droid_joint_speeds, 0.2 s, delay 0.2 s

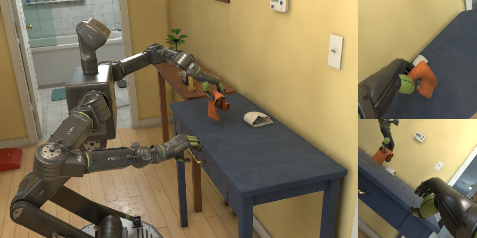R joints 105 115 -127 135 32 5 36, 377 -305 216, 63 33 -70, 62 32 71, 38, tips 15 20 124, 21 73 126, 4 73 125, -13 74 122, -28 76 109. L joints 100 35 -89 108 58 -78 72, 540 84 279, 13 -1 -99, -99 7 -14, 12, tips 19 -47 120, 20 -75 125, 4 -72 125, -12 -68 122, -27 -70 110. Torso joints 291. Base. Camera 216 -1624 896, 9 92 -38, 99 -11 -5

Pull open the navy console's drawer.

[0.45, 0.10, -0.51, 0.01, 0.08, -0.03, -0.29, 0.60, 0.000, 0.000, 0.000, 0.000, 0.000, 0.000, 0.000, 0.000, 0.000, 0.000, 0.000, 0.000, 0.000, 0.000, 0.000, 0.00, 0.00, 0.00, 0.00, 0.00, 0.00, 0.00, 1.00, 0.000, 0.000, 0.000, 0.000, 0.000, 0.000, 0.000, 0.000, 0.000, 0.000, 0.000, 0.000, 0.000, 0.000, 0.000, 0.000, 0.000, 0.000, 0.00]
